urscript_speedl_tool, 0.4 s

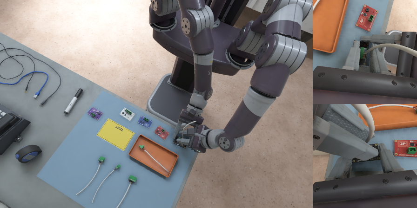R 172 750 155, -33 53 -78, -92 0 38, 59. L 165 718 153, -51 84 21, 39 1 92, 24. Camera 768, 7 92 39, 100 -8 0

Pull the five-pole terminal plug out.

speedl(in_tool([0.000, 0.000, 0.000, 0.00, 0.00, 0.00]), a=5) # right
rq_move(127) # right
speedl(in_tool([-0.007, 0.000, 0.018, 0.01, 0.00, -0.02]), a=5) # left
rq_move(190) # left
